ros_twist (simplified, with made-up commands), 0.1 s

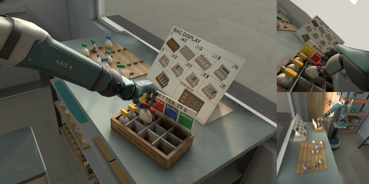R 177 -488 147, 8 -28 -96, 16 -94 28, 9, tips 15 35 123, 21 58 124, 4 60 124. Base. Camera -340 -110 642, 68 -46 -57, -53 -85 5

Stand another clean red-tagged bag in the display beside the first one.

twist: {linear: {x: 0.002, y: 0.005, z: -0.125}, angular: {x: 0.15, y: -0.02, z: 0.07}}
gripper: {position: 0.000}
thumb: {thumb_x: 0.000, thumb_y: 0.000, thumb_z: 0.000}
index: {index_x: 0.000, index_y: 0.000, index_z: 0.000}
middle: {middle_x: 0.000, middle_y: 0.000, middle_z: 0.000}
cmd_vel: {linear: {x: 0.000, y: 0.000}, angular: {z: 0.00}}
